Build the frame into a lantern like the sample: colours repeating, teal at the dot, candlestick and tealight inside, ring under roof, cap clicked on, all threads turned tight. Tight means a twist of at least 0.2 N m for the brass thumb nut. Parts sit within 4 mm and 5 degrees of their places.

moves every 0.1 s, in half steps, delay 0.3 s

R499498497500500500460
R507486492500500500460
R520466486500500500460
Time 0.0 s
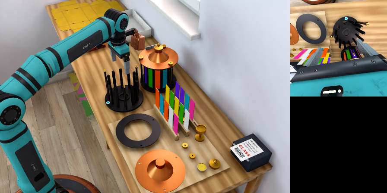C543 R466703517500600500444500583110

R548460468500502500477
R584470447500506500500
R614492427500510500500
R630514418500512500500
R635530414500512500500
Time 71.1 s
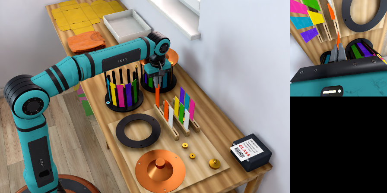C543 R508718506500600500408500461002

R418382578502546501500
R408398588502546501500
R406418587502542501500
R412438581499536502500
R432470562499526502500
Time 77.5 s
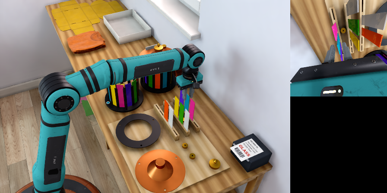C543 R543734496500600500409500458024

hold
R497498501500498500476
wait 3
R498484499
R498462499
R498430499
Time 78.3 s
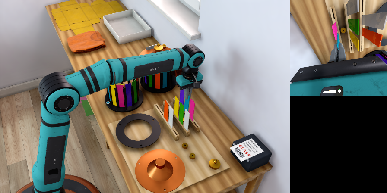C543 R543734496500600500409500458002

R497402498
R498374499
R497354501
R493338505
R482332511
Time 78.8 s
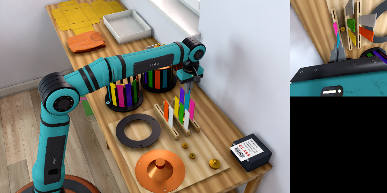C543 R543720496500600500409500458002

R462340522
R435356541
R409388563
R384426581500498500500
R369458591
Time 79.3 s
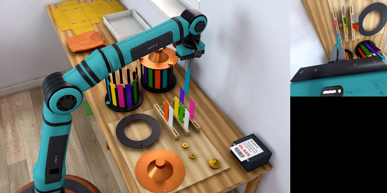C543 R539689499500600500409500458002

R360474595
R357482596
R356486597
R356488597
R358490598
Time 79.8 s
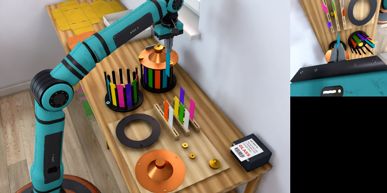C543 R515679516501600499410500457002

R368504590502498501500
R386530578
R414548557
R448556535
R473546515
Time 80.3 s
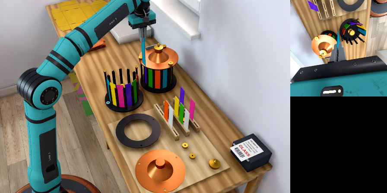C543 R488679535501600500410500456002

R488528505
hold
hold
hold
hold
